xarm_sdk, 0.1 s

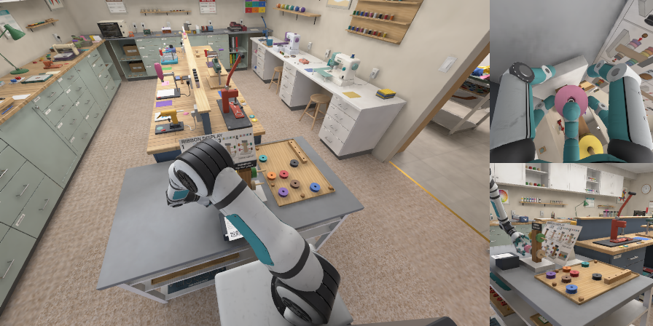R 564 147 85, 33 -70 -64, 30 -56 77, 57, tips 0 -53 147, 50 -17 147, 20 29 148, 13 -17 94, -33 -11 148. Base. Camera 20 166 843, 67 -20 -71, -28 -96 0
arm.set_servo_cartesian([563.6, 147.3, 85.1, 129.5, 1.2, 26.4])
arm.set_gripper_position(307)
arm.move_thumb(0.0, -53.0, 146.9)
arm.move_index(50.3, -16.6, 146.6)
arm.move_middle(20.0, 29.4, 147.7)
arm.move_ring(12.5, -17.0, 93.6)
arm.move_little(-33.1, -11.0, 147.6)
base.move(0.0, 0.0, 0.0)

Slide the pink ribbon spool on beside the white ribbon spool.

arm.set_servo_cartesian([562.7, 131.0, 86.0, 129.5, 1.2, 26.4])
arm.set_gripper_position(225)
arm.move_thumb(0.0, -53.4, 147.1)
arm.move_index(50.6, -16.6, 146.6)
arm.move_middle(15.0, 24.6, 145.7)
arm.move_ring(12.6, -17.0, 93.3)
arm.move_little(-27.2, -7.7, 145.7)
base.move(0.0, -0.1, 0.0)
